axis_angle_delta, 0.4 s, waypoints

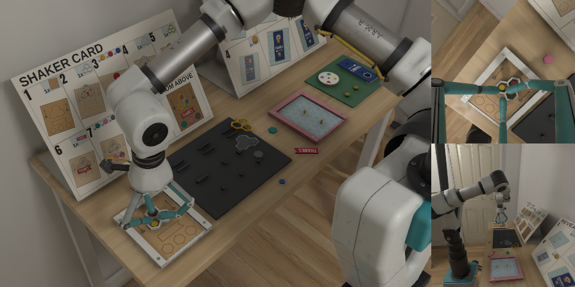R 424 206 13, 3 3 -100, 27 -96 -2, 16, tips 0 -14 167, 13 7 167, -13 7 167. Camera -87 468 808, 54 -46 -71, -65 -76 0

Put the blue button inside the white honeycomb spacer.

position: -0.1 -1.3 3.7; rotation: 0.75 -0.66 -0.11 19.5; gripper: 2.3; thumb: 0.0 -0.3 0.0; index: 0.3 0.2 0.0; middle: -0.3 0.2 0.0
